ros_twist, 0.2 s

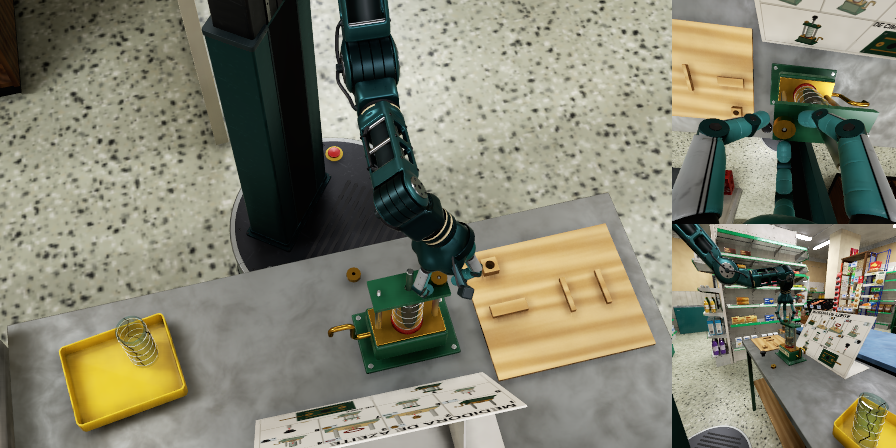R 413 -375 224, 0 0 -100, -97 -24 0, 40, tips 0 -28 152, 25 14 153, -25 14 152. Base. Camera 599 -1050 1668, -23 42 -88, 90 42 -4

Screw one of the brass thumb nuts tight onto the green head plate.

twist: {linear: {x: -0.001, y: -0.002, z: 0.003}, angular: {x: 0.03, y: -0.02, z: 0.69}}
gripper: {position: 0.040}
thumb: {thumb_x: 0.000, thumb_y: 0.000, thumb_z: 0.000}
index: {index_x: 0.000, index_y: 0.000, index_z: 0.000}
middle: {middle_x: 0.000, middle_y: 0.000, middle_z: 0.000}
cmd_vel: {linear: {x: 0.000, y: 0.000}, angular: {z: 0.00}}
